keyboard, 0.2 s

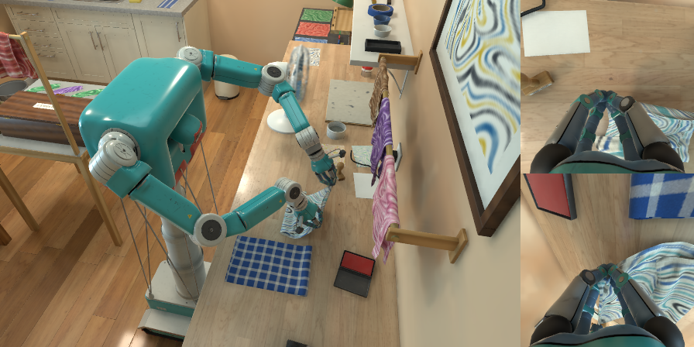R 195 1030 829, 53 85 3, -44 23 87, 3, tips 0 -5 126, 6 0 127, 0 11 123, -9 0 124. L 269 1001 1009, 49 85 -18, 45 -43 -78, 0, tips 0 5 125, 6 0 124, 0 -8 125, -6 0 122. Base. Camera 2011, 0 69 73, 100 1 0

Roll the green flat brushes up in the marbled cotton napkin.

R> d7 f5 s1 l2 x3 L> d6 f7 s1 l1
